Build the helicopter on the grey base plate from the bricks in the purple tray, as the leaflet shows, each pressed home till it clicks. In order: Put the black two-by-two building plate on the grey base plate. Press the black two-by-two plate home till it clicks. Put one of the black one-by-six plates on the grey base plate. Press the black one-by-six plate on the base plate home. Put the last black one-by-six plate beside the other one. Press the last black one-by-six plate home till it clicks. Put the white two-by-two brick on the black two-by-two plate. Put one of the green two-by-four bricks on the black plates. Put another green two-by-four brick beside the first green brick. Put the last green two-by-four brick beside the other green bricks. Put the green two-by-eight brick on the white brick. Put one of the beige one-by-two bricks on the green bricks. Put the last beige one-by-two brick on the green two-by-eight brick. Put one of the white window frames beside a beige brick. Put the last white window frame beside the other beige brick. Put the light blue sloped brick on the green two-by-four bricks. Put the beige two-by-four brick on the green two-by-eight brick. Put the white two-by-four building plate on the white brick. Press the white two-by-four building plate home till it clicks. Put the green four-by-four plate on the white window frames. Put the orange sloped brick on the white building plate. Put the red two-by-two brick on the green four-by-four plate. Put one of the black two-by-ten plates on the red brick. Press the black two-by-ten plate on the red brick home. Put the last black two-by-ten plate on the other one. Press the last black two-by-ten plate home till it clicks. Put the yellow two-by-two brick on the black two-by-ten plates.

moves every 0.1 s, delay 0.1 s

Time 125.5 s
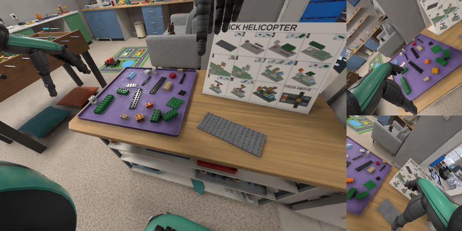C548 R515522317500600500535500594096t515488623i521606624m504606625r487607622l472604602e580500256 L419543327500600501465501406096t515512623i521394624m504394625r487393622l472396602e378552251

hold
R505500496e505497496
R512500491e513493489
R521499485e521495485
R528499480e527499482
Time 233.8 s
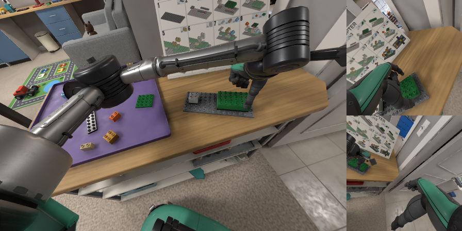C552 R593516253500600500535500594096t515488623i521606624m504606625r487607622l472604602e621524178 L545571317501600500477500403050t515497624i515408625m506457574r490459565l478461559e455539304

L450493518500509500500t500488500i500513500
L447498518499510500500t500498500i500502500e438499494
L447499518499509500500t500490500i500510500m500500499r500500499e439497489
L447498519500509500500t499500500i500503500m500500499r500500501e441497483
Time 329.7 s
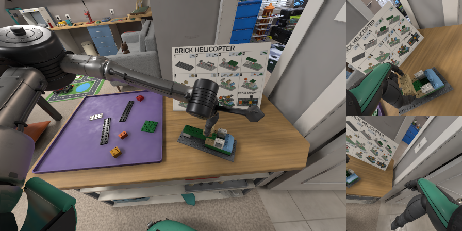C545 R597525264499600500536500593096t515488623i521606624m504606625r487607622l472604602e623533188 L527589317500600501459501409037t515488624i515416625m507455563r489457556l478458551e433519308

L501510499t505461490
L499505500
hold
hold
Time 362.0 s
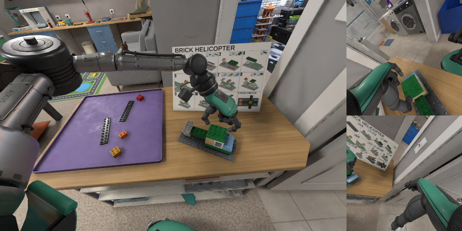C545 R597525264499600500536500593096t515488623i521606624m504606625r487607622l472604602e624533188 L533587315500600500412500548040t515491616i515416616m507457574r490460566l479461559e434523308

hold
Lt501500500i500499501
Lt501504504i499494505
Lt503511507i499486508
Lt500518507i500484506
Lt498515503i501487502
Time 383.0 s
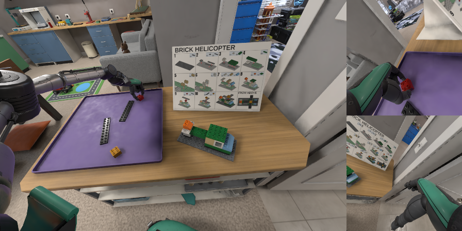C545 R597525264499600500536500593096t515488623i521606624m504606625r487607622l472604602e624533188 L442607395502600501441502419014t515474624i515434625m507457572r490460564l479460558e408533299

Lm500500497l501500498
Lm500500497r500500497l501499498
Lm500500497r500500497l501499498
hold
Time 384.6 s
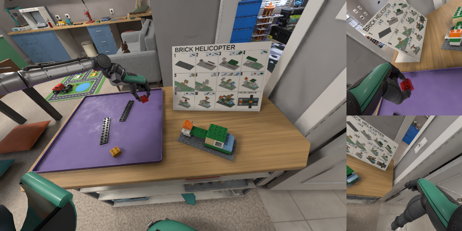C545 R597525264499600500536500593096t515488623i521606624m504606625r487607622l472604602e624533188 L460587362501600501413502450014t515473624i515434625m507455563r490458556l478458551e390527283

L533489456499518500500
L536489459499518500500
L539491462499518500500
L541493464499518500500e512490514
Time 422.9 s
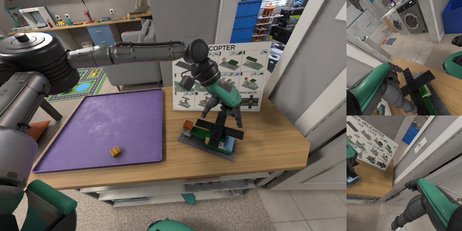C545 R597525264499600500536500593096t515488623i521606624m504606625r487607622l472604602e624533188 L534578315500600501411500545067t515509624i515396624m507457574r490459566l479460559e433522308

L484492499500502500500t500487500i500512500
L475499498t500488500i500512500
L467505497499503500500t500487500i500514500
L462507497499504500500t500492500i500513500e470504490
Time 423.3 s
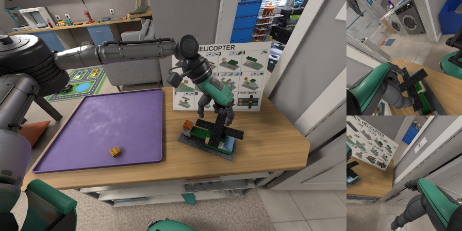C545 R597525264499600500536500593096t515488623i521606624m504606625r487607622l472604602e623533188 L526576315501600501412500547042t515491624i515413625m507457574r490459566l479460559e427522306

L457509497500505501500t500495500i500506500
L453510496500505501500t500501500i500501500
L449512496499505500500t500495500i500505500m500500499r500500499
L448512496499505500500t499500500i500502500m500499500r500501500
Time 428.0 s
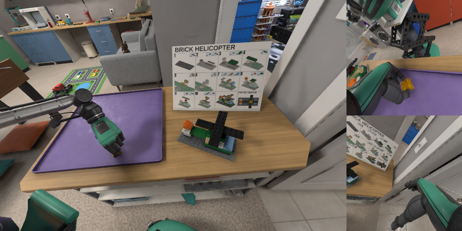C545 R597525264499600500536500593096t515488623i521606624m504606625r487607622l472604602e624533188 L433607308500600500431500573013t516472624i515432625m507456571r490460562l479460556e378535261

Lm500500497r500500497l501499498
Lt503465485m500500497l500500498
L500498500m500500497r499500497l500500498
L500491500
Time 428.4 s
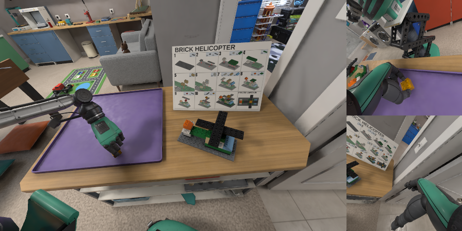C545 R597525264499600500536500593096t515488623i521606624m504606625r487607622l472604602e624533188 L433607308500600500431500573013t516472624i515432625m507456567r491460559l479459554e378535261

L502482500m500500497r500499498l500499498
L511476501500499500500
L522473501500498500500
L535476502500497500500m500499499r499499499
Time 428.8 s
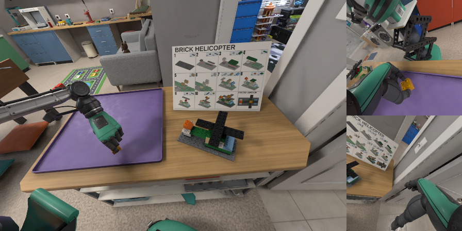C545 R597525264499600500536500593096t515488623i521606624m504606625r487607622l472604602e624533188 L437599308500600500431500572013t515472624i515432625m507456564r490459557l479459552e378535261

L545481503500496500500
L550485503499495500500
L552486503500495500500r500498499
L552487503500495499500e518493532
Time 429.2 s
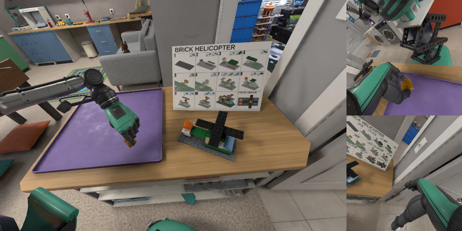C545 R597525264499600500536500593096t515488623i521606624m504606625r487607622l472604602e624533188 L456591309499600499426500568013t515472624i515432625m507455563r490458556l478458551e382534269

L552487504500495499500e520490531
L551487504500495500500
L551488503500495500500
L552487504501495499500
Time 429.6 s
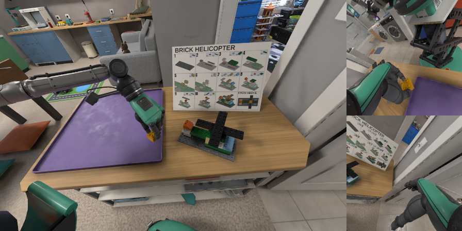C545 R597525264499600500536500593096t515488623i521606624m504606625r487607622l472604602e624533188 L478586311499600499422500563013t515472624i515432625m507455563r490457556l478458551e391531284

L552487504501495499500
L552487504500495499500e533488526
L552487504500495499500
L552487504501494499500
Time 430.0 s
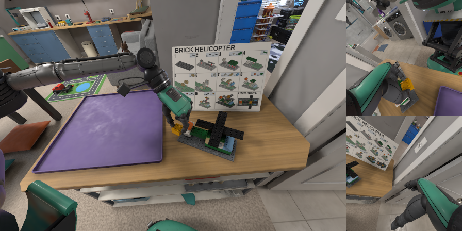C545 R597525264499600500536500593096t515488623i521606624m504606625r487607622l472604602e624533188 L501580313500600499418500557013t515472624i515432625m507455563r490457556l478458551e404527296

L551488504501494499500
L550489504500495499500e541491517
L547491504500496499500e538490513
L539496503501496499500
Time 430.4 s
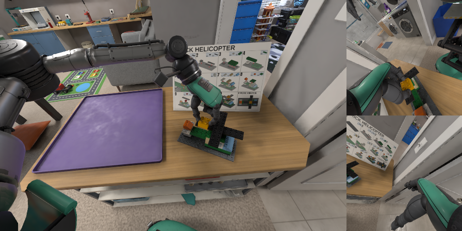C545 R597525264499600500536500593096t515488623i521606624m504606625r487607622l472604602e624533188 L522575314500600498414501551013t515472624i515432625m507455563r490457556l478458551e421523305

L530502502501497500500
L517508502
L506510501501499499500
L501507501t502465485
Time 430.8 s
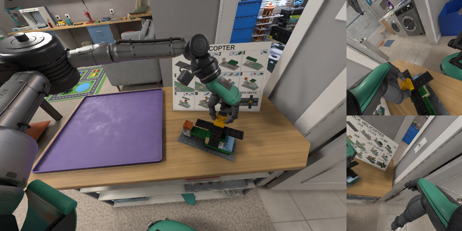C545 R597525264499600500536500593096t515488623i521606624m504606625r487607622l472604602e623533188 L533577315500600499412500548013t515472624i515432625m507455563r490457556l478458551e433522308

hold
hold
hold
L498502499500498500500
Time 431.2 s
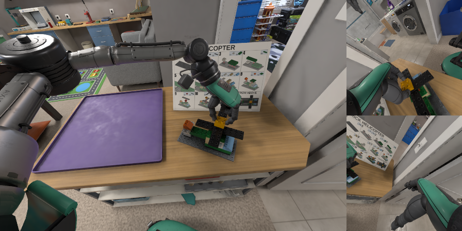C545 R597525264499600500536500593096t515488623i521606624m504606625r487607622l472604602e623533188 L534578315501600500412501547013t513472624i515432625m507455563r490457556l478458551e433523308

L497504498500497500500
L498504498501497499500
L501504499501498499500
L502504500
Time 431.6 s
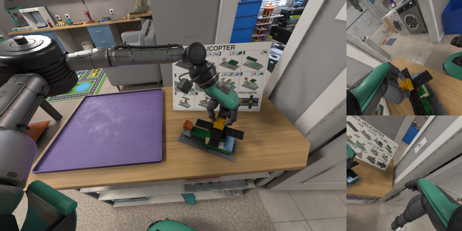C545 R597525264499600500536500593096t515488623i521606624m504606625r487607622l472604602e624533188 L533579314501600500410501544013t513472624i515432625m507455563r490457556l478458551e431523308

L502504501
L501504500
L500506500
L500508500t506465485
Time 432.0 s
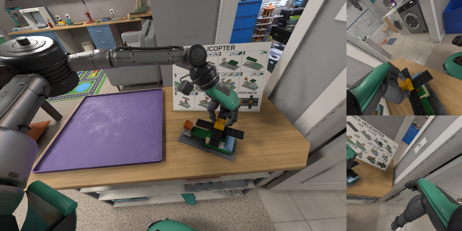C545 R597525264499600500536500593096t515488623i521606624m504606625r487607622l472604602e624533188 L534580315502600501410501544013t513472624i515432625m507455563r490457556l478458551e432523308

L500509500
L500511500
L499513500
L499514500
L499511500
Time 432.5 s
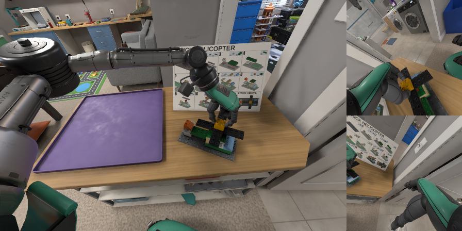C545 R597525264499600500536500593096t515488623i521606624m504606625r487607622l472604602e624533188 L534582315502600501410501544014t514473624i515433624m507455563r490457556l478458551e432524308

L499511500
hold
hold
L499509500t504472490i505526491
L499507500t501490498i501509498e502498500
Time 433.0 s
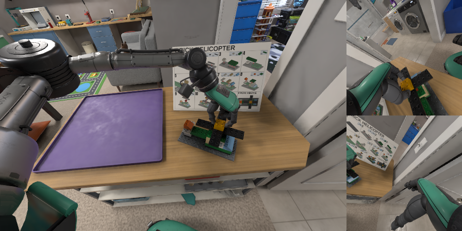C545 R597525264499600500536500593096t515488623i521606624m504606625r487607622l472604602e624533188 L534582315502600501410502544014t514473624i515433624m507455563r490457556l478458551e432524308

L499505500t500501500i499500500
L499503499i499500500
L499502500500500501500t500501500i499500500
L500499500
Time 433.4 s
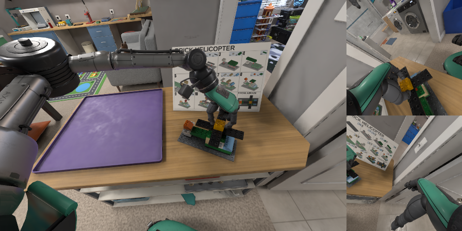C545 R597525264499600500536500593096t515488623i521606624m504606625r487607622l472604602e623533188 L533583315501600500410501544017t514475624i515431625m507455563r490457556l478458551e432524308

L500498500t500504500i500497500
L500495500t500509500i500492500m500501505r500502504l500501502
L500487500i501490500m500501506r500501503l500502505
L499478500t501503500i500496500m500500506r500502507l500501504
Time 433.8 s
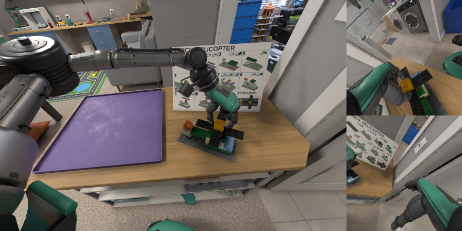C545 R597525264499600500536500593096t515488623i521606624m504606625r487607622l472604602e623533188 L534581315501600501410500544025t514480624i515425625m507456565r490458558l478459552e432523308

L497469499t501505500i500494500m499500506r500501504
L492462498t501509500i500490500m499500505r500500504l500500502e491484495
L479462495t500513500i500487500m500501504r500500502e480486492
L467468492i500492500r500500502e468490488
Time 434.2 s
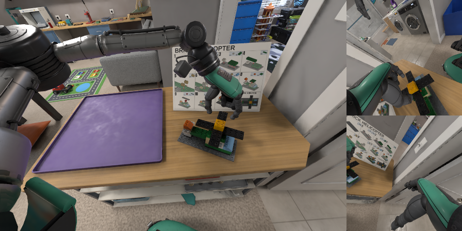C545 R597525264499600500536500593096t515488623i521606624m504606625r487607622l472604602e623533188 L531567314501600501410501544038t515488624i515415625m506456573r490459563l478460556e430518307

L462478492i500498500m500500501r500500502l501500502e464495486
L463487492r500500502
L471493493r500501501
L480496495r500501501l500501501
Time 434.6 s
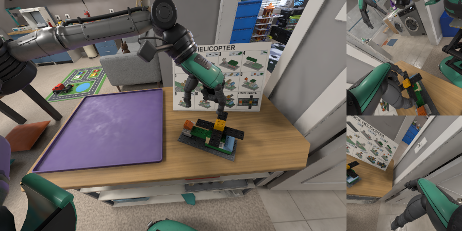C545 R597525264499600500536500593096t515488623i521606624m504606625r487607622l472604602e624533188 L516558311501600501410501543048t515496624i515411625m506456574r490459565l479460559e416516301

L489498498
hold
L500500500
hold
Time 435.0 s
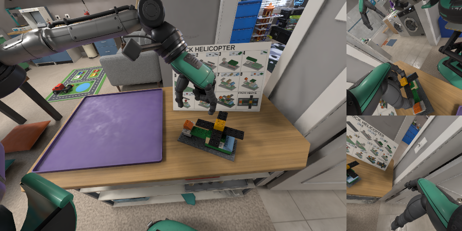C545 R597525264499600500536500593096t515488623i521606624m504606625r487607622l472604602e624533188 L511558310501600501410500544048t515496624i515411625m506456574r490460566l478461559e411517298

hold
hold
hold
hold
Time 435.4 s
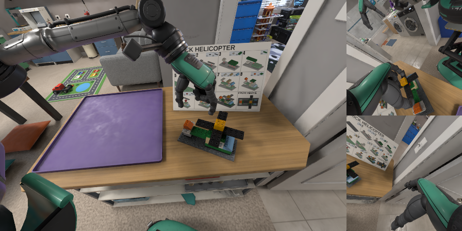C545 R597525264499600500536500593096t515488623i521606624m504606625r487607622l472604602e624533188 L512558310501600501410500544048t515496624i515411625m506456574r490460566l478461559e411517299

hold
hold
hold
hold
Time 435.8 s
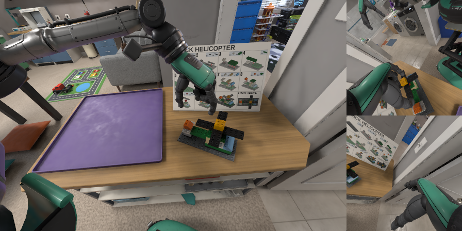C545 R597525264499600500536500593096t515488623i521606624m504606625r487607622l472604602e624533188 L512558310501600501410500544048t515496624i515411625m506456574r490460566l478461559e411517299

done
